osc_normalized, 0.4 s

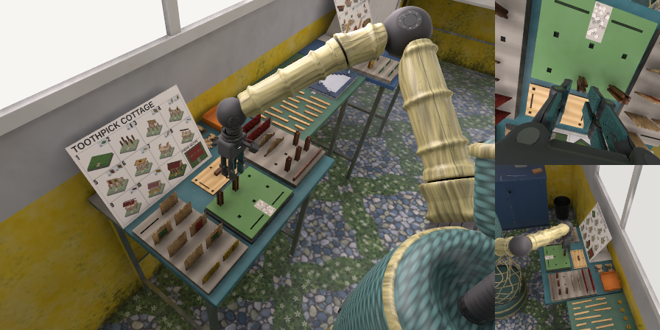R 697 -140 114, -1 0 -100, -9 100 0, 31. Camera 193 370 890, 45 -52 -72, -74 -68 3

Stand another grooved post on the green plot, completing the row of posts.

[-0.010, -0.487, 0.231, 0.000, 0.000, 0.000, 0.42]
